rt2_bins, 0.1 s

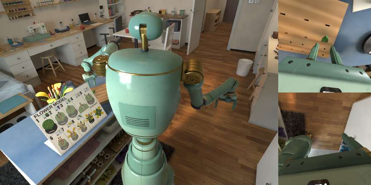R 349 -558 43, 0 -1 -100, -1 -100 1, 110. L 365 532 126, 2 3 -100, -71 70 0, 38. Base. Camera -722 -191 876, 79 22 -57, 23 -97 -5

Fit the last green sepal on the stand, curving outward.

0 128 128 128 128 128 128 0 128 128 123 128 128 128 167 128 128 128
